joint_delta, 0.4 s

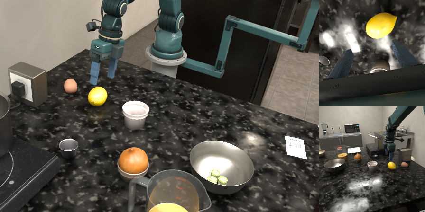R joints 1 23 102 3 45 91, 481 -17 113, 17 -4 -98, -98 7 -17, 80. Camera 1305 481 672, -78 -29 -56, -41 90 12

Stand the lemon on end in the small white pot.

R483535446558571638500
